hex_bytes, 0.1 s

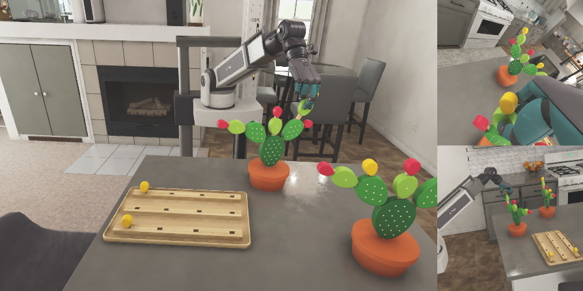R 274 245 822, -1 100 -1, 31 0 -95, 11, tips 18 33 122, 22 60 122, 5 59 121, -8 29 64, -17 31 57. Base. Camera 507, 1 43 90, 100 -2 0

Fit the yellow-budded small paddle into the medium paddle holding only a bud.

7F58058107FE7F67FDFFD800800800800800800800800800800800800800800800800800800
